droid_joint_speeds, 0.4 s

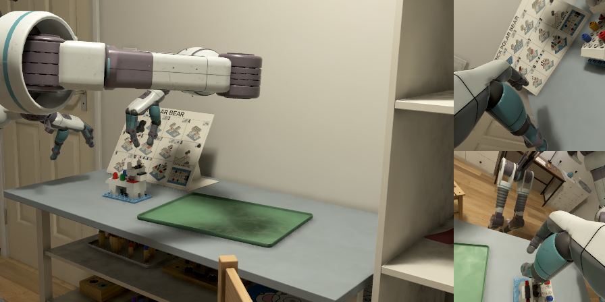R joints 112 54 -88 107 123 -90 -92, 570 -197 220, 1 0 -100, -82 58 -1, 12, tips 21 35 153, 23 81 155, 8 54 91. L joints 76 52 -67 129 13 -73 40, 680 148 142, 40 26 -88, -84 48 -24, 119, tips 22 14 152, 30 -130 154, 6 -130 154. Torso joints 433. Camera -1048 -1081 567, 92 34 -20, 35 -94 3

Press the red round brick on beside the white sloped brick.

[-0.11, 0.54, -0.01, 0.23, -0.06, 0.40, 0.34, 0.90, 0.000, 0.000, 0.000, 0.000, 0.000, 0.000, 0.001, 0.002, 0.004, 0.00, 0.00, 0.00, -0.01, 0.00, 0.01, 0.00, 0.00, 0.000, 0.000, 0.000, 0.000, 0.000, 0.000, 0.000, 0.000, 0.000, 0.002]
